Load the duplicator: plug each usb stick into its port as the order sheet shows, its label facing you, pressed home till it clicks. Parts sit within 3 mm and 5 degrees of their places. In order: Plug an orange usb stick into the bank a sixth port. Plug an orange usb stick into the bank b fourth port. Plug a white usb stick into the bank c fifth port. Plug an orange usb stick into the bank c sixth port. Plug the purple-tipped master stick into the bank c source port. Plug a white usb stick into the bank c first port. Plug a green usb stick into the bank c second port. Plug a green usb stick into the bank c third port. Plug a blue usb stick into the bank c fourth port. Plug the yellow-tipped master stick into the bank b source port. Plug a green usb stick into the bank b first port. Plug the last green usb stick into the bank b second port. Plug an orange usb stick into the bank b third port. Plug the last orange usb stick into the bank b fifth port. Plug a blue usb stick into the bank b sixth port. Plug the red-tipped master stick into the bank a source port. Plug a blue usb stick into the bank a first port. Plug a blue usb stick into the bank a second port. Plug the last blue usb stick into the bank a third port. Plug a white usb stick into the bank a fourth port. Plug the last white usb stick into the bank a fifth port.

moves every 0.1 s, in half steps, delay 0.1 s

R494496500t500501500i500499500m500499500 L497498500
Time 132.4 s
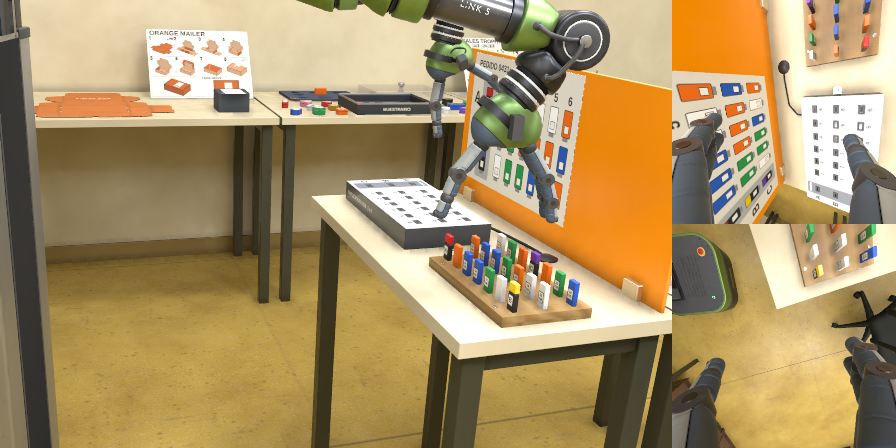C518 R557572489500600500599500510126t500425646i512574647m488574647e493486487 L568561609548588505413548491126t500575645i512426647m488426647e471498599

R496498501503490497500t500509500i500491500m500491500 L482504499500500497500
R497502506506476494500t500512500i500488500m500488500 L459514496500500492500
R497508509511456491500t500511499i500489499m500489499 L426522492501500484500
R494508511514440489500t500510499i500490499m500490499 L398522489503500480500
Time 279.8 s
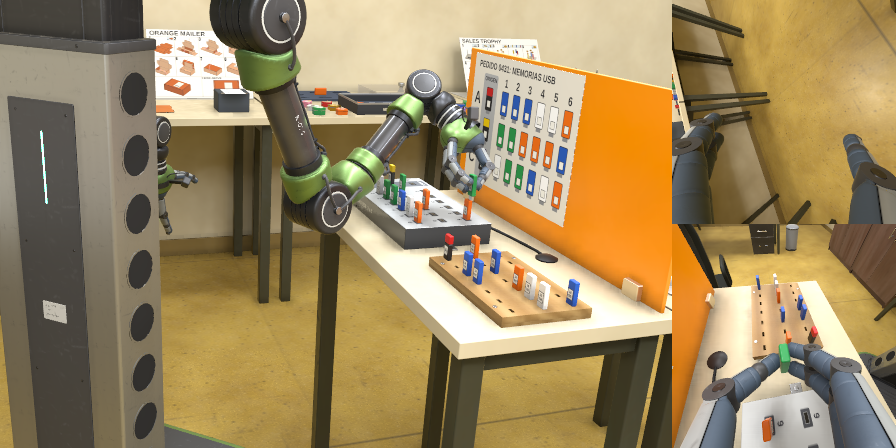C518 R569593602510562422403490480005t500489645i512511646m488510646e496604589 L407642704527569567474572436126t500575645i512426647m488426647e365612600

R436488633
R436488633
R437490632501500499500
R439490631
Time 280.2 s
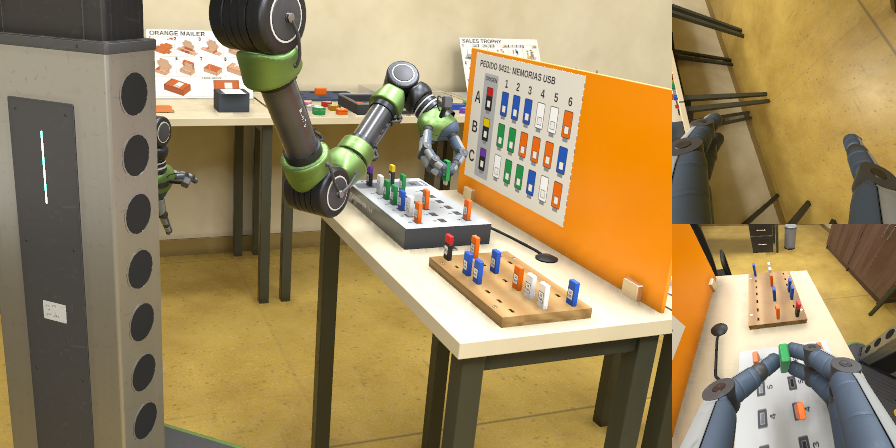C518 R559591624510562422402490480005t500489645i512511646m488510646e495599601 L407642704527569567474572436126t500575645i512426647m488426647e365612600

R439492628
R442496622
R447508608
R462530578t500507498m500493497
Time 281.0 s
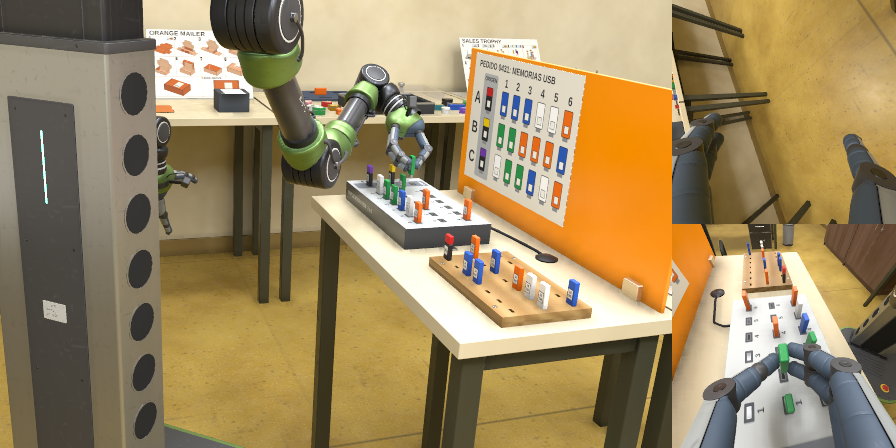C518 R546598653510562422402491480005t500488645i512510646m488510646e492590618 L407642704527569567474572436126t500575645i512426647m488426647e365612600

R499538499
R499522499
hold
hold
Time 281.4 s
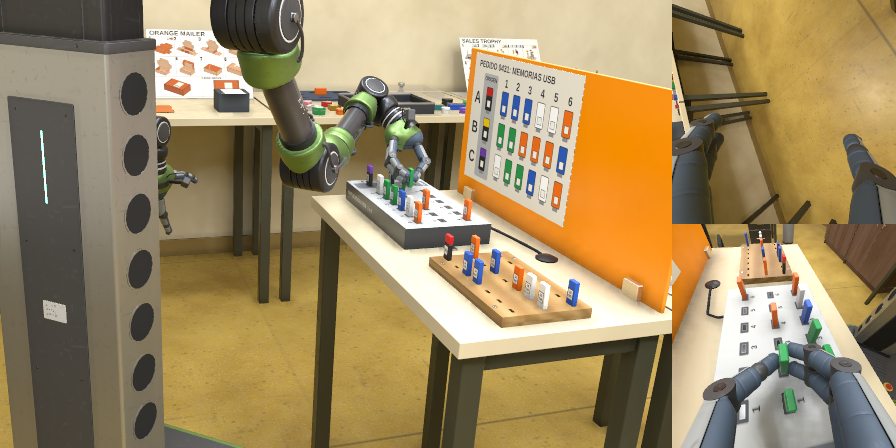C518 R546604653510562422402491480005t500488645i512510646m488510646e491592616 L407642704527569567474572436126t500575645i512426647m488426647e365612600

hold
hold
R500508494501494499500t500514494i500490496m500489495
R500516492503488497500t500522488i500483492m500482491
R500520492503488497500t500524486i500481491m500480490
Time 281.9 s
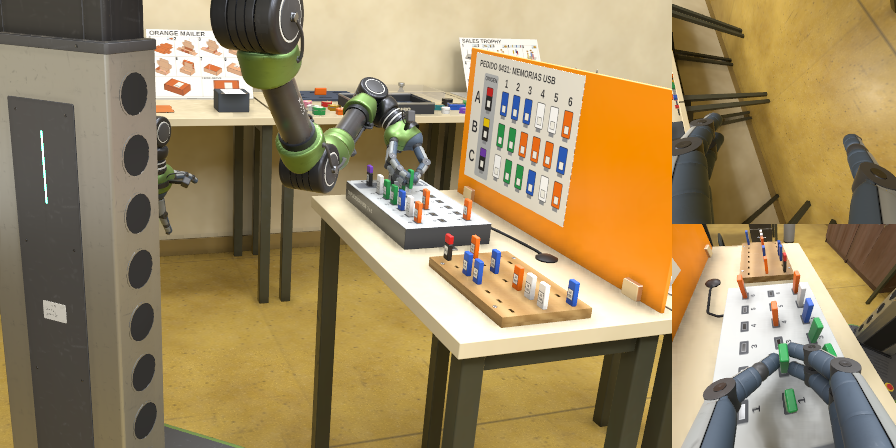C518 R546605653511563423403491479004t500489645i512510646m488510646e491592616 L407642704527569567474572436126t500575645i512426647m488426647e365612600

R500516494t500524486i500480491
R500516497t500523487m500479490
R499516499
R499520499
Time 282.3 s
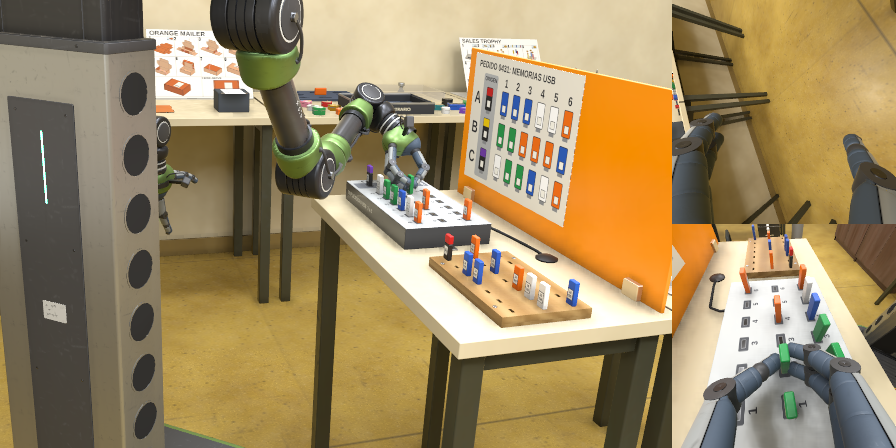C518 R546608652515563424404493474003t500490644i512510646m488510646e489595613 L407642704527569567474572436126t500575645i512426647m488426647e365612600

R499524499
R500524497
R500520497500500500500
R500508497
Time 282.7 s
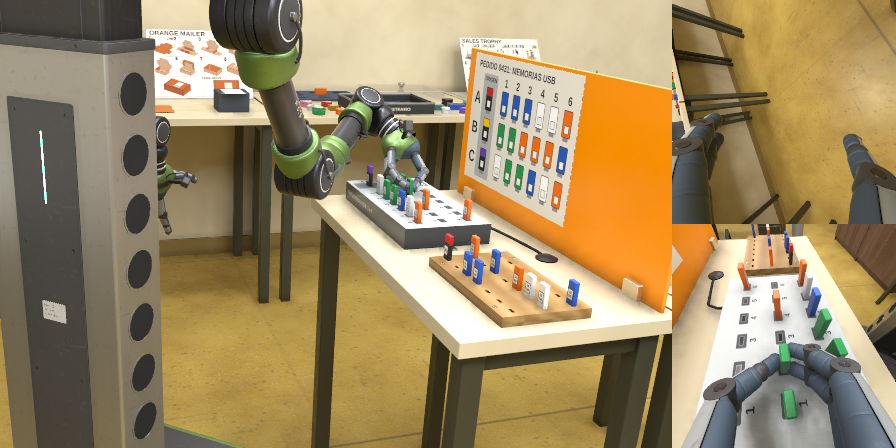C518 R546610652516563424404493474003t500490644i512510646m488510646e489595612 L407642704527569567474572436126t500575645i512426647m488426647e365611600

R499496499
R499494499
hold
hold
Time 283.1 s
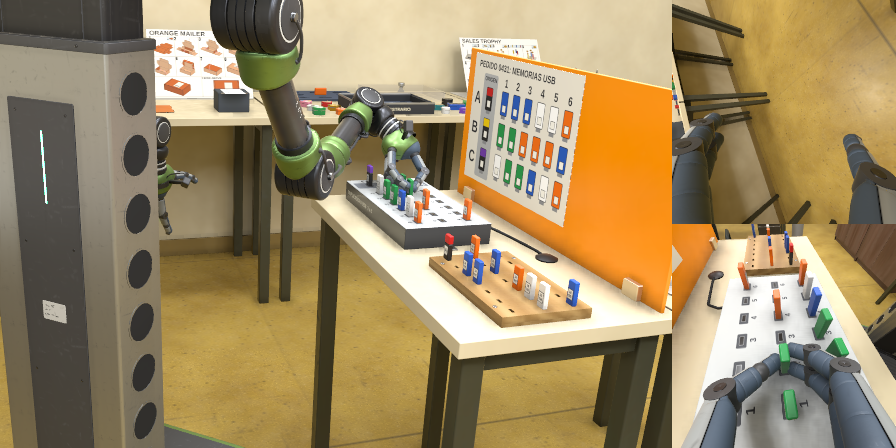C518 R546610652515563424404493474003t500490644i512510646m488510646e489595612 L407643704527569567474572436126t500575645i512426647m488426647e365612600

hold
R499498499t500512495i500490496m500489496
Rt500501500i500499500m500500501
Rt500499500i500501500m500501500
R500496497t500498500i500503500m500503500
R500484497t500497499i500504499m500504499
R500466497t500497499
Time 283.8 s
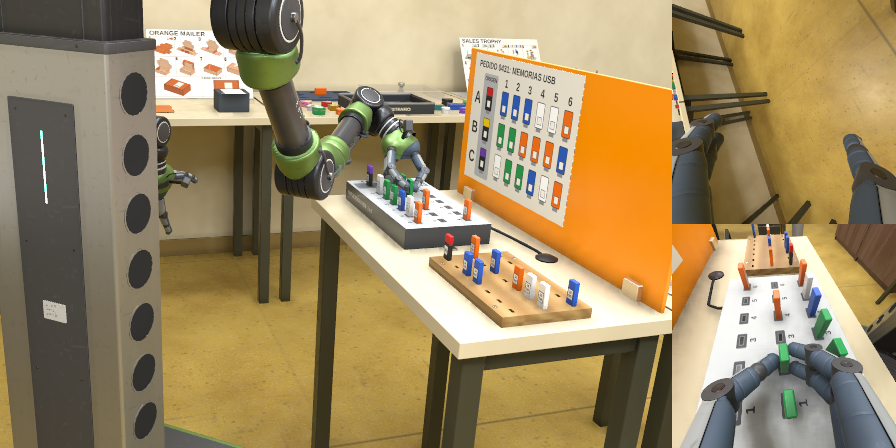C518 R546610652516563424404493474008t500487645i512513647m488512646e489595612 L407642704527569567474572436126t500575645i512426647m488426647e365612600

R499444499i500503500
R500430494t500498500m500502500
R508432472t500498501i500502501m500502501
R518446445500502500500t500498501
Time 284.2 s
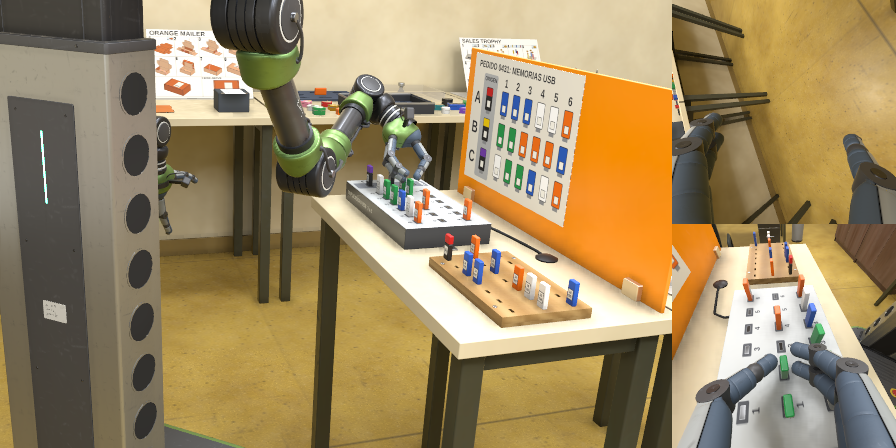C518 R546602652516563424404493474014t500484644i512516646m488515646e490594614 L407642704527569567474572436126t500575645i512426647m488426647e365612600

R529468408i500501500
R537488382499504501500
R541502367
R544508361499504501500t500499500
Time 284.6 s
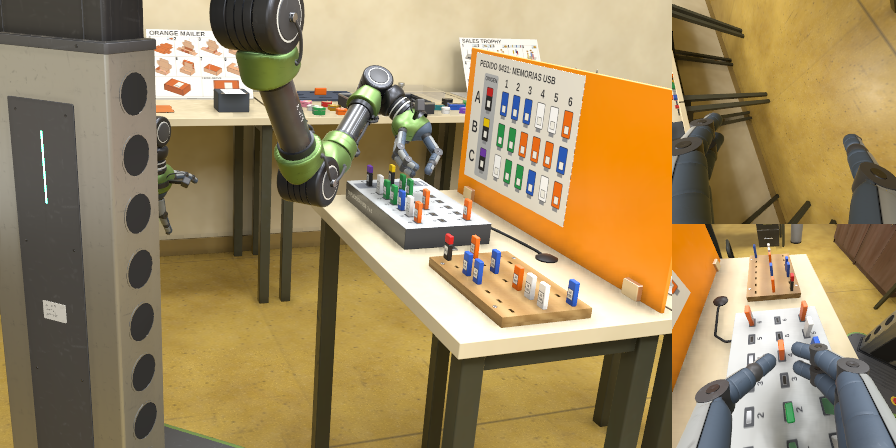C518 R551597638514564424403493475017t500483645i512517646m488517647e491597608 L407642704527569567474572436126t500575645i512426647m488426647e365612600

R544510361497504500500
R546510360497504500500
R544512358
R544512358499504501500
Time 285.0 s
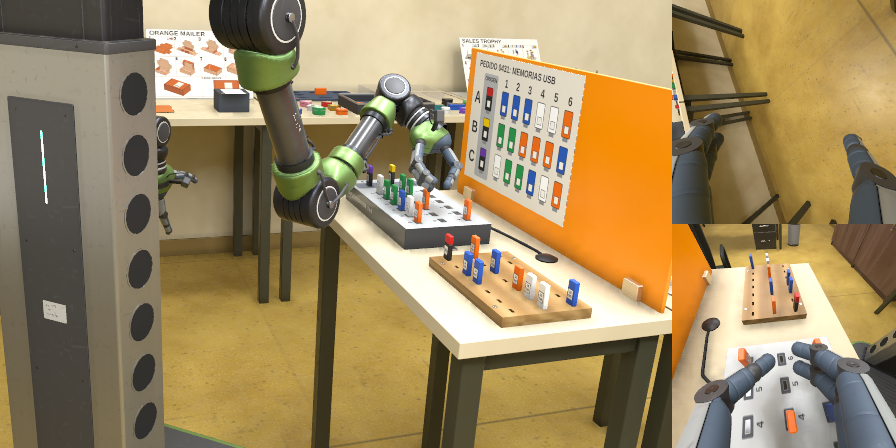C518 R558598616512563423403492478018t500482645i512517646m488517647e491603595 L407642704527569567474572436126t500575645i512426647m488426647e365612600

R543512360
R543512362499504501500
R540516368
R536522381497502500500
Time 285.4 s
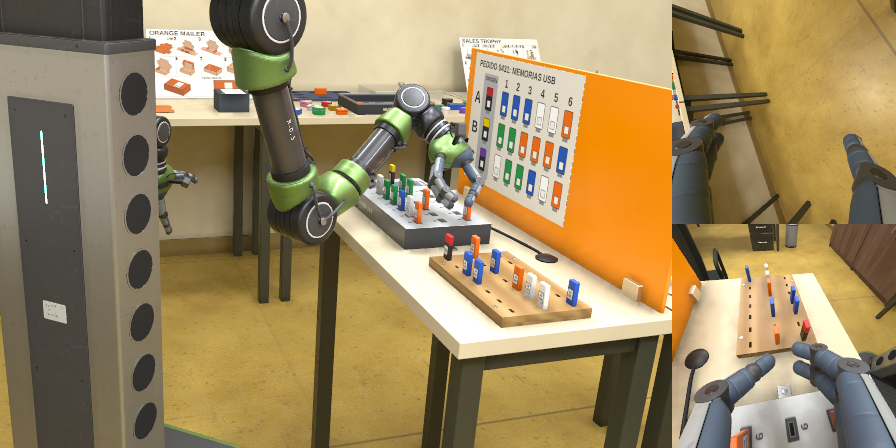C518 R565601594510563423403491480018t500482645i512517646m488517647e489607583 L407642704527569567474572436126t500575645i512426647m488426647e365612600

R528540409
R518554439
R508564469500500500500
R503562486500500500500
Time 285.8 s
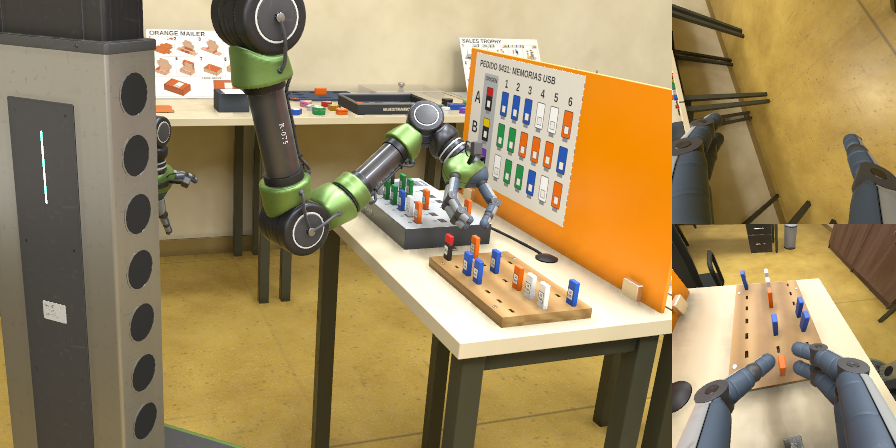C518 R570607580509562422402490481018t500482645i512517646m488517647e486609575 L407642704527569567474572436126t500575645i512426647m488426647e365612600

R500550494
R497538497
R499522499
hold
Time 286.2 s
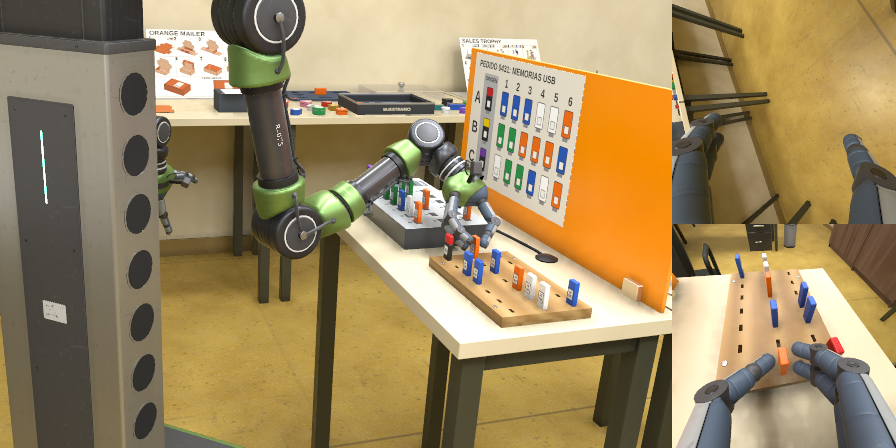C518 R570615579509562422402490481018t500482645i512517646m488517647e482610572 L407642704527569567474572436126t500575645i512426647m488426647e365612600

hold
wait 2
R499502499t500501500i500499500m500498500
R501504499t500505499i500496499m500496499
Rt500504500i500495500m500495500
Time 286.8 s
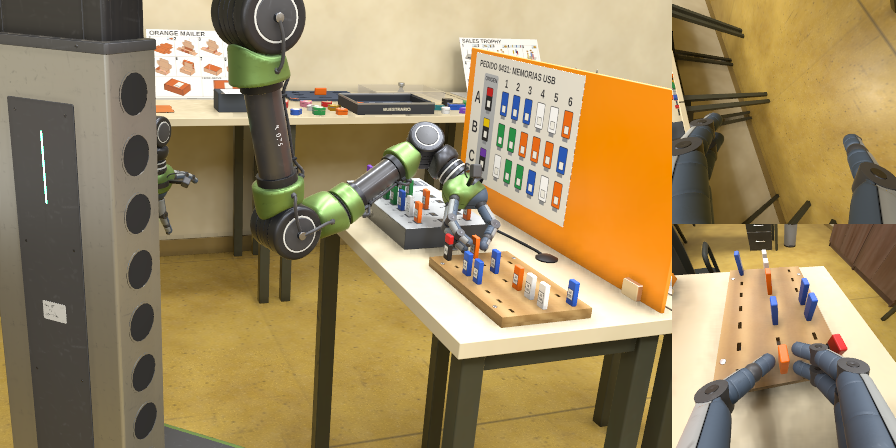C518 R570616579509562422402490481018t500482645i512517646m488516647e482610572 L407642704527569567474572436126t500575645i512426647m488426647e365612600

Rt500504500m500495500
Rt500503501i500496501
Rt500501500i500499500m500499500
Rt500503499i500498499m500497499
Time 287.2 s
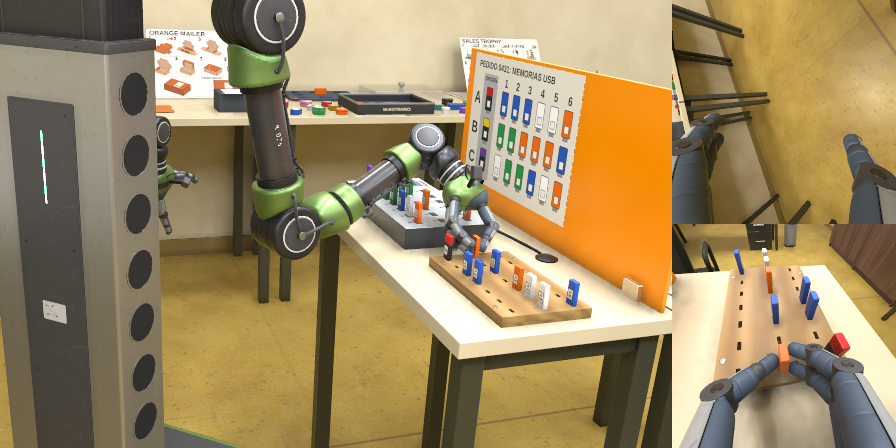C518 R570617579509562422402490481008t500487645i512512647m488511647e482610572 L407642704527569567474572436126t500575645i512426647m488426647e365612600

Rt500506497i500495498m500494498
Rt500507497i500495498m500493497
R499496499t500507497i500494498
R499484499
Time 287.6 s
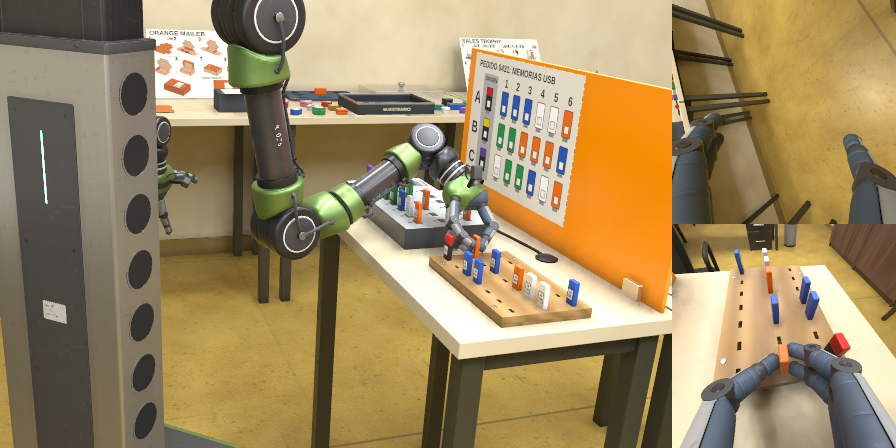C518 R571617579509562422402490481005t500488645i512511646m488510646e482610572 L407642704527569567474572436126t500575645i512426647m488426647e365612600

R499470499
R499448499
R497432500
R494422509
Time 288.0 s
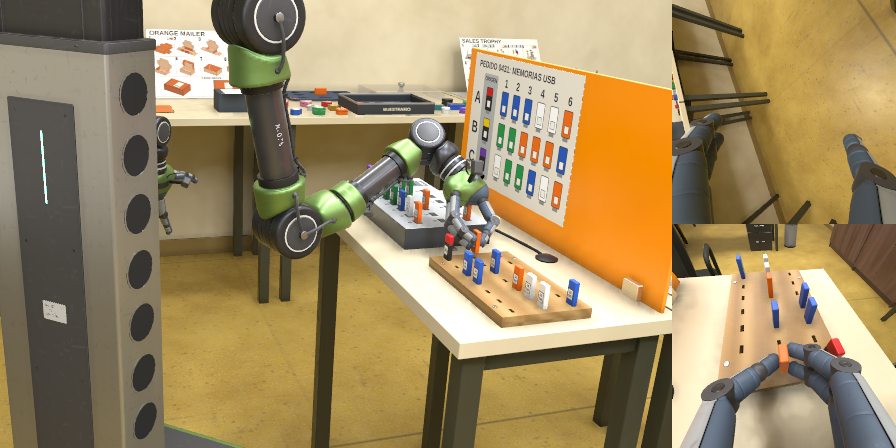C518 R571613579509562422402490481005t500488645i512510646m488510646e483610573 L407642704527569567474572436126t500575645i512426647m488426647e365612600

R490422524
R481434554
R471450584
R463464609
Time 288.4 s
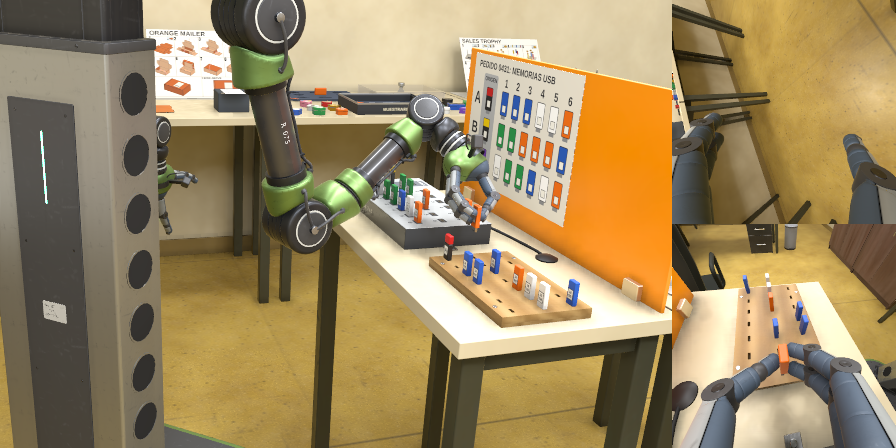C518 R569601582509562422402490480005t500488645i512510646m488510646e488609577 L407642704527569567474572436126t500575645i512426647m488426647e365612600

R457472623
R454476629
R453478630
R454478632
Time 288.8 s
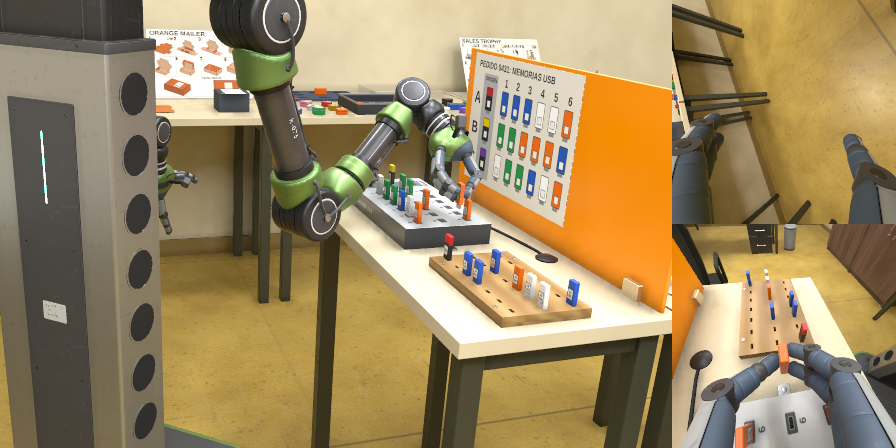C518 R563596600509562422402490480005t500488645i512510646m488510646e491606587 L407642704527569567474572436126t500575645i512426647m488426647e365612600

R454478632
R454478632
R454480629501500499500
R456486622
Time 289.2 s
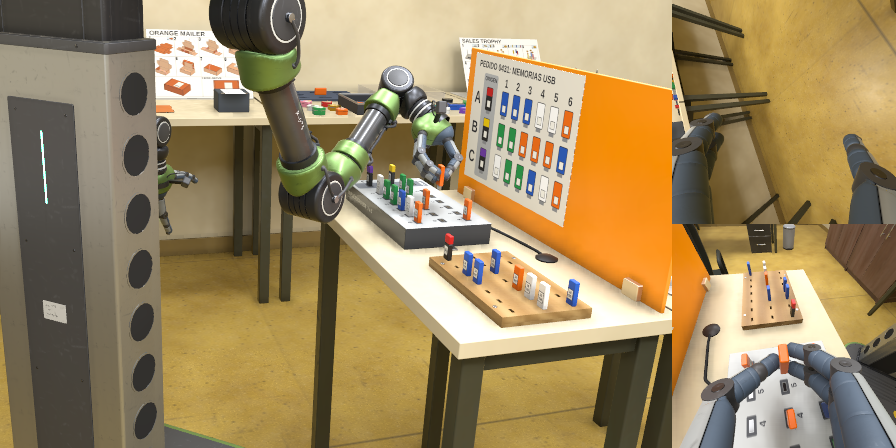C518 R557593622509562422402490481005t500488645i512510646m488510646e493601600 L407642704527569567474572436126t500575645i512426647m488426647e365612600

R460498609
R470522579
R481546548
R490560521
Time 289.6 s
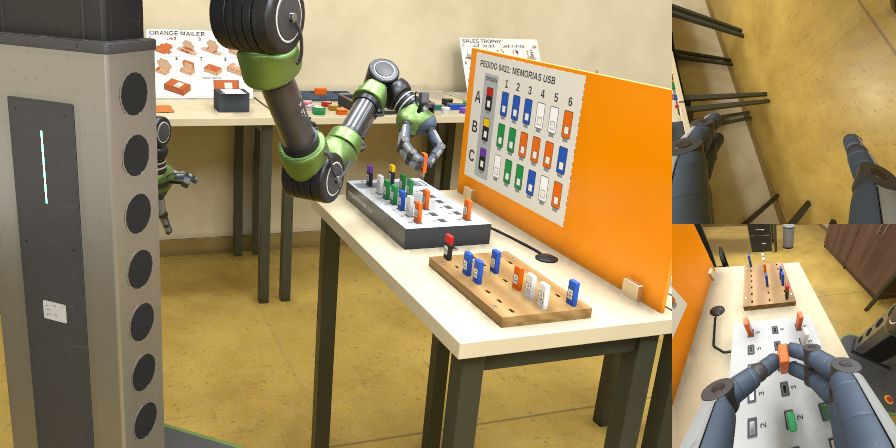C518 R550593640510562422402491480005t500488645i512510646m488510646e493595611 L407643704527569567474572436126t500575645i512426647m488426647e365612600

R496560507
R499548501
R499536499
hold
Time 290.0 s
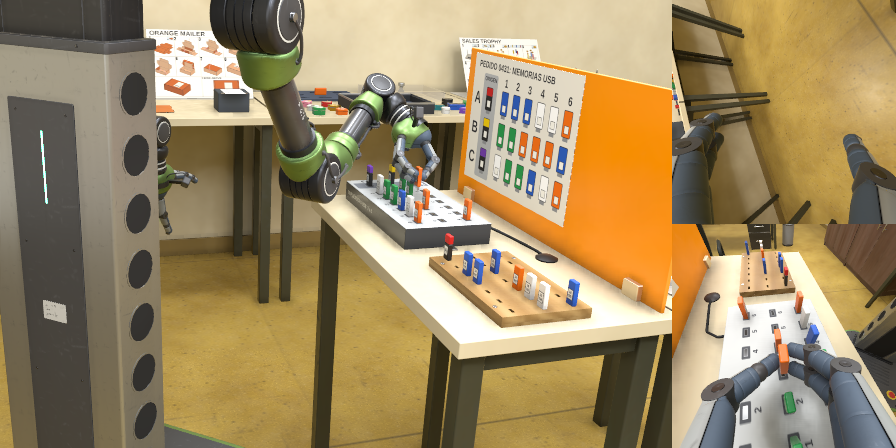C518 R549602643510562422402491480005t500488645i512510646m488510646e491596610 L407642704527569567474572436126t500575645i512426647m488426647e365612600

hold
hold
R500500497
hold
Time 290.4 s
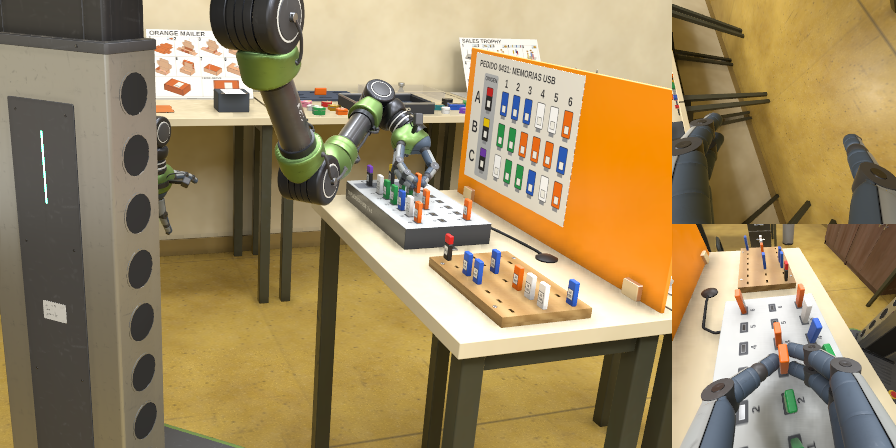C518 R549605643510562422402491480005t500488645i512510646m488510646e491596609 L407642704527569567474572436126t500575645i512426647m488426647e365612600

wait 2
R500508494501494499500t500509496i500493497m500492497
R500518492503490497500t500517492i500487494m500486494
R500522492t500524487i500481491m500480490
R500518494501494499500
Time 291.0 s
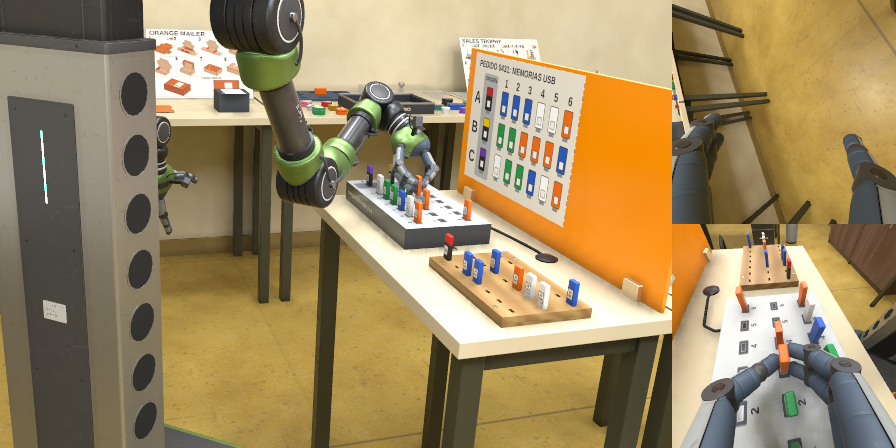C518 R550606642513563423403492477003t500489644i512510646m488509646e490597608 L407642704527569567474572436126t500575645i512426647m488426647e365612600

R500516497
R500516497
R499520499m500480490
R499524499
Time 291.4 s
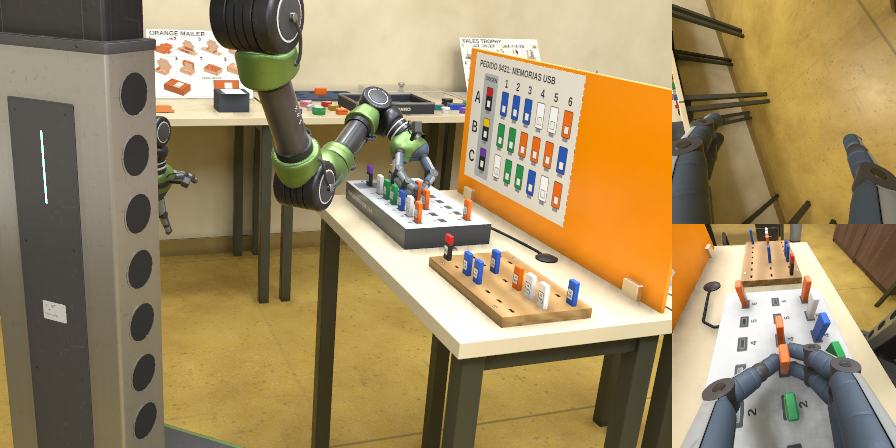C518 R550609642514563424403492476003t500490644i512510646m488510646e489599606 L407642704527569567474572436126t500575645i512426647m488426647e365611600

R500524497
R500522497
R500506497
R499498499
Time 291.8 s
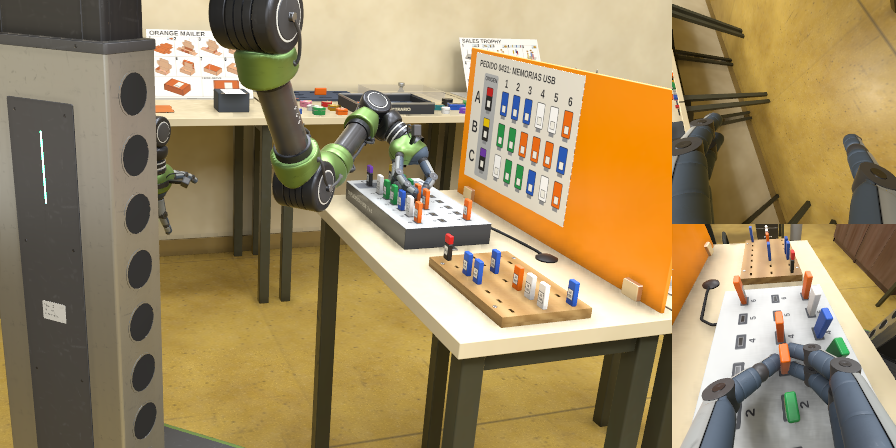C518 R550611642515563423403493476003t500490644i512510646m488510646e489599606 L407642704527569567474572436126t500575645i512426647m488426647e365611600

R500496497
hold
hold
hold
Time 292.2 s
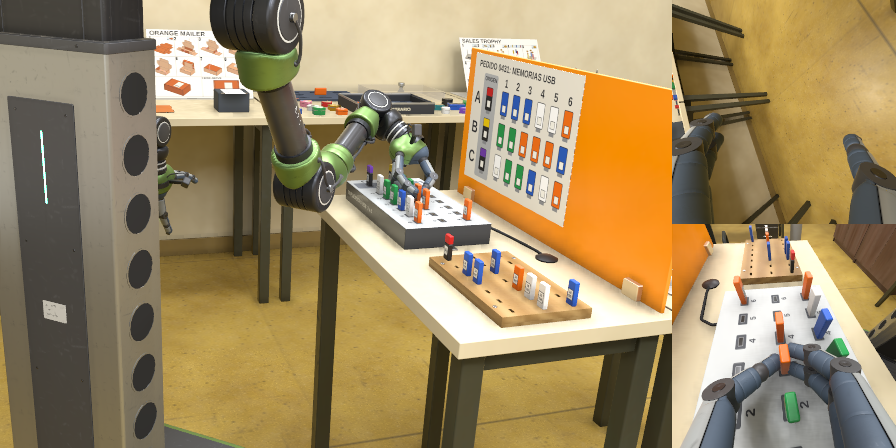C518 R550610642514563424403492476003t500490644i512510646m488510646e489599605 L407643704527569567474572436126t500575645i512426647m488426647e365612600

Rt500512495i500490496m500490496
Rt500501500i500499500m500499500
Rt500499500i500501500m500501500
R499496499t500498500i500503500m500502500
R499484499t500497499i500503499m500503499
R499466499
R499444499i500502500m500502500
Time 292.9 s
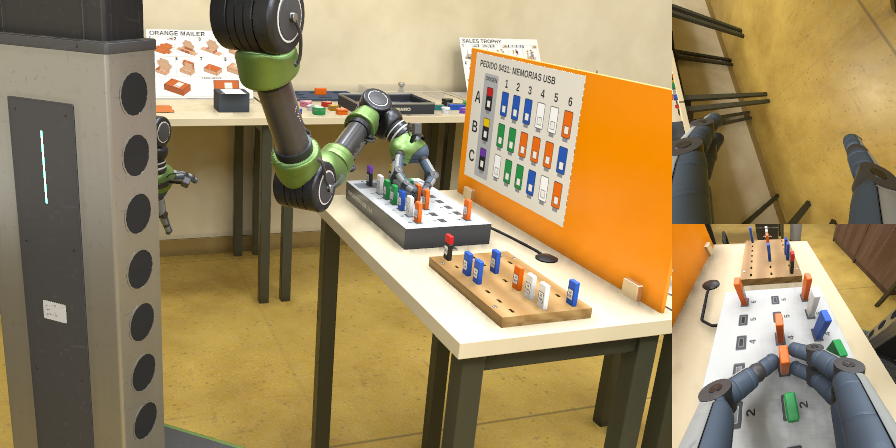C518 R550609642514563424403492476010t500486644i512513646m488513646e489599606 L407642704527569567474572436126t500575645i512426647m488426647e365612600

R501428493t500499501i500502501m500503501
R510430470t500498502i500502501
R519444440t500498502i500502501
R530466406499502501500t500498501m500502500
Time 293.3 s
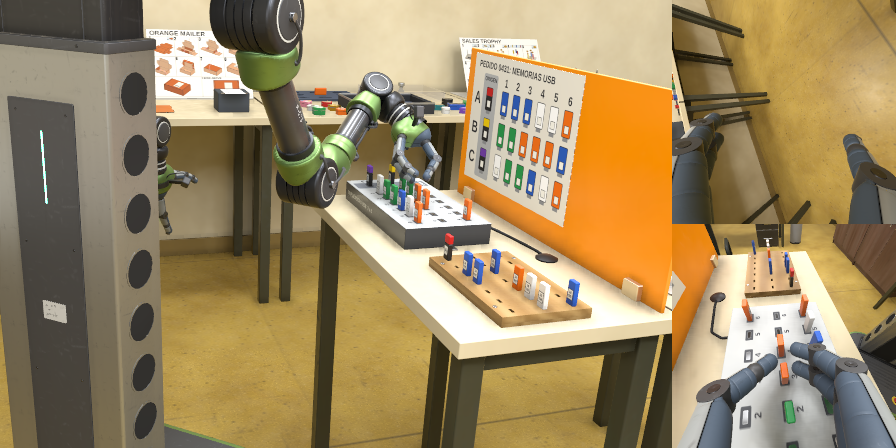C518 R550599640514563424403492475014t500484645i512515646m488515646e490597607 L407643704527569567474572436126t500575645i512426647m488426647e365612600

R537486379
R544500364t500499500i500501500
R546506357
R544508355499502499500
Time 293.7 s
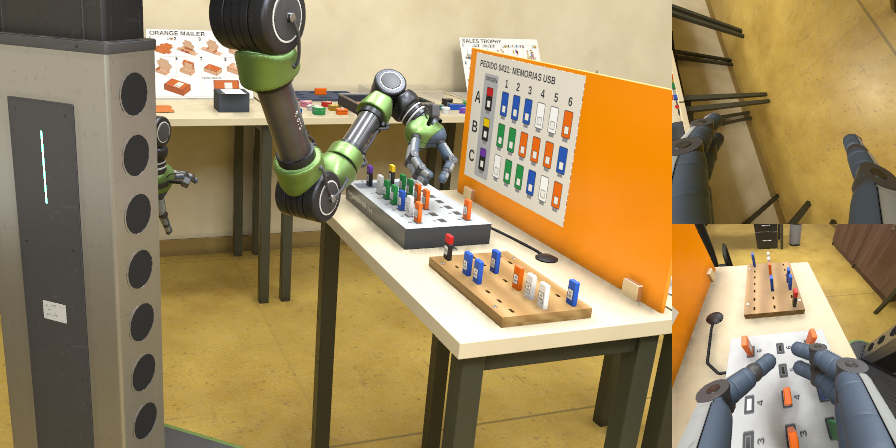C518 R556597621513563424403491476017t500482646i512516647m488517646e491602599 L407642704527569567474572436126t500575645i512426647m488426647e365612600

R544508355
R546508354497504500500
R547508355
R547508355
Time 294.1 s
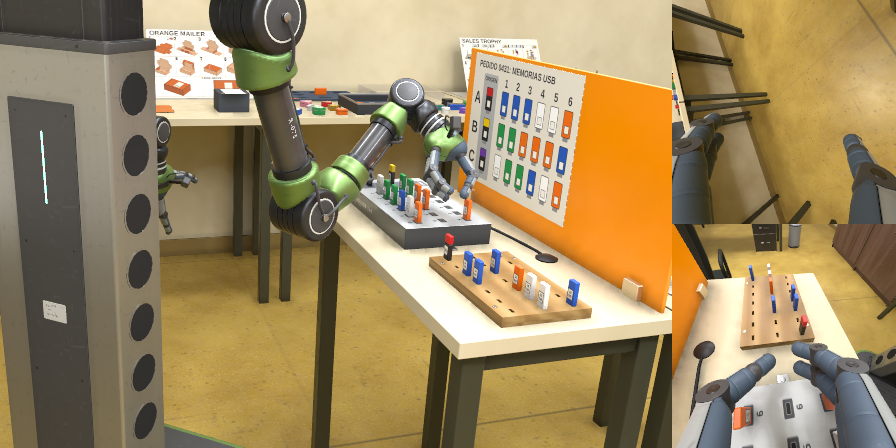C518 R564598599512563423403491478018t500482646i512517647m488517646e490606586 L407642704527569567474572436126t500575645i512426647m488426647e365612600

R544508355500502500500
R544508355500502500500
R544508355
R544508355
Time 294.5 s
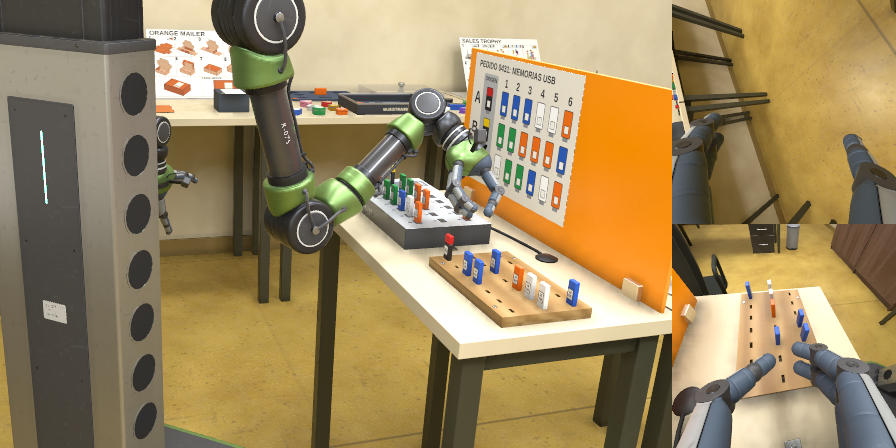C518 R571600576510563423403490479018t500482646i512517647m488517646e488609576 L407642704527569567474572436126t500575645i512426647m488426647e365612600

R544508358499502499500
R541512364
R539518375
R530536404
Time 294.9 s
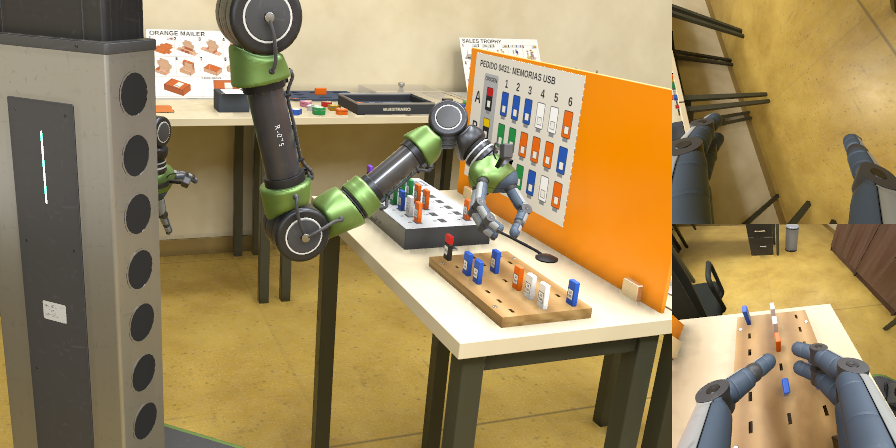C518 R579601553509563423402490480018t500482646i512517647m488517646e487610570 L407642704527569567474572436126t500575645i512426647m488426647e365612600

R521554433500500500500
R510564465
R503562483
R500552494
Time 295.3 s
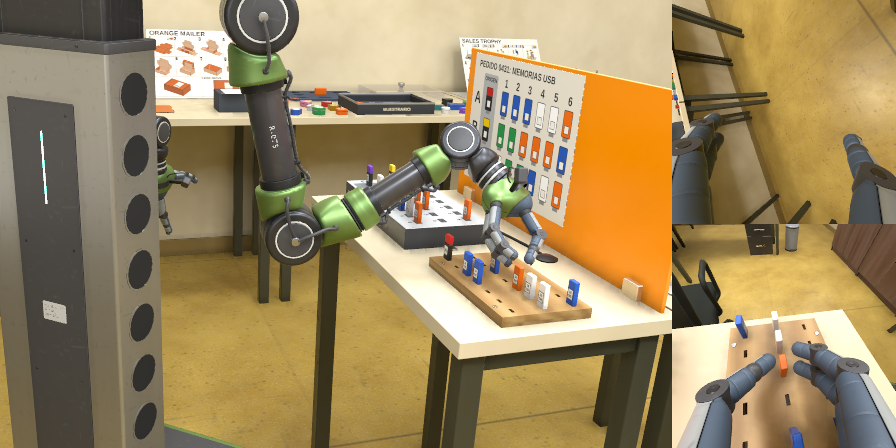C518 R582610543509563423402490481018t500482646i512517647m488517646e485610566 L407642704527569567474572436126t500575645i512426647m488426647e365612600

R499540499
R499522499
hold
hold
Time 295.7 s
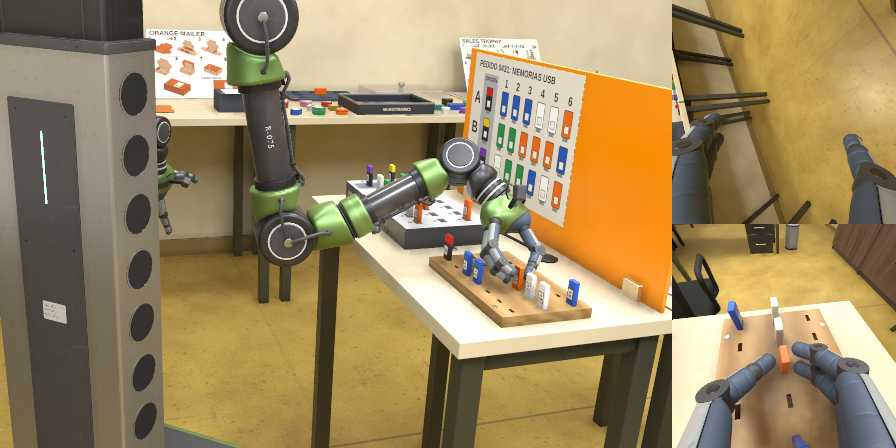C518 R582616543509562422402490481018t500482646i512517647m488517646e482611565 L407642704527569567474572436126t500575645i512426647m488426647e365612600

R499500499
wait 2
R497502500t500502499i500498499m500499499
Rt500505498i500496499m500496499
R497502500t500505500i500495500m500496500
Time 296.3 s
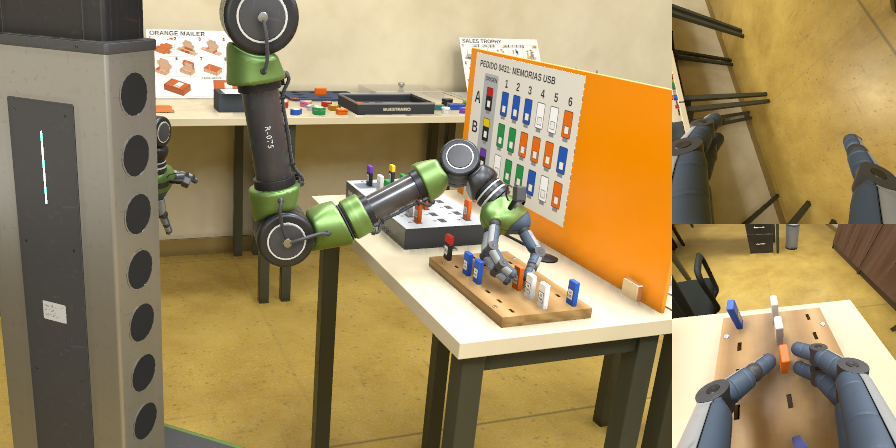C518 R582616543509563422402490481016t500483645i512516646m488516646e481611565 L407642704527569567474572436126t500575645i512426647m488426647e365612600

Rt500503501m500497501
R499500499t500502501i500496501m500497501
Ri500499500m500499500
Rt500503499i500497499m500498499
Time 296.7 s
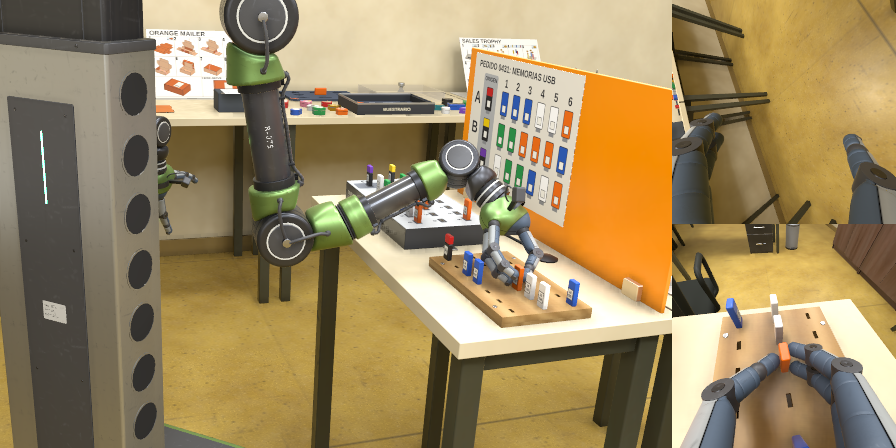C518 R582617543509562422402490481008t500487646i512512647m488513647e481611565 L407642704527569567474572436126t500575645i512426647m488426647e365612600

Rt500506497i500495498m500496498
Rt500508496i500494497m500494497
R499496499m500495498
R499484499i500494498
